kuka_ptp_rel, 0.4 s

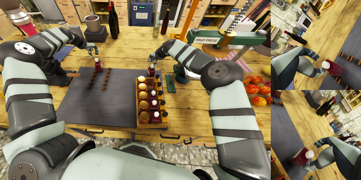R joints 110 -4 49 50 34 -19 -44, 675 20 151, 0 0 -100, 89 46 0, 67, tips 12 0 104, 20 79 105, 5 79 105, -9 34 55. L joints 122 40 23 57 20 -31 -56, 653 436 170, 0 0 -100, -99 11 0, 36, tips 13 -15 105, 20 -63 106, 6 -63 105, -8 -34 55. Torso joints 720. Base. Head 13 56. Camera 125 18 621, 55 12 -83, 22 -98 0

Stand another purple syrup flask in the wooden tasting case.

R: PTP_REL {A1 -4.26, A2 -0.38, A3 -1.38, A4 -0.35, A5 -2.47, A6 3.23, A7 0.42}
R: GRIP(66.4)
R: SET_thumb({thumb_x 0.0, thumb_y 1.0, thumb_z 0.0})
L: PTP_REL {A1 0.07, A2 0.05, A3 -0.01, A4 0.09, A5 0.01, A6 0.04, A7 -0.02}
L: GRIP(35.9)
